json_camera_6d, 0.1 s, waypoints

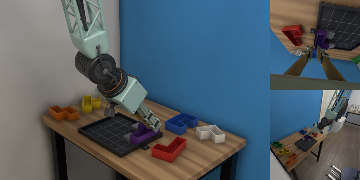R 55 111 1169, 47 53 70, -69 -27 67, 19. Camera 607, 0 -93 -37
{"arm": {"position": [0.055, 0.111, 1.169], "rotation": [-0.545, 0.804, -0.239, -0.691, -0.269, 0.671], "gripper": 0.019}}

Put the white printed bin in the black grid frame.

{"arm": {"position": [0.089, 0.077, 1.159], "rotation": [-0.491, 0.787, -0.373, -0.765, -0.185, 0.617], "gripper": 0.019}}
